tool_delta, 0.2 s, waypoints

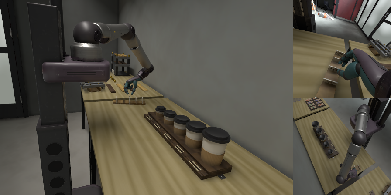R -95 374 1252, -6 93 -35, -100 -9 -5, 15, tips 15 32 125, 24 62 125, 6 61 125, -10 40 66, -21 39 60. Base. Camera 448, 2 30 95, 100 -7 0

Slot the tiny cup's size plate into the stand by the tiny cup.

R498500513500500500499t500501500i500499500m500500499r500500500l500500500 B500500500
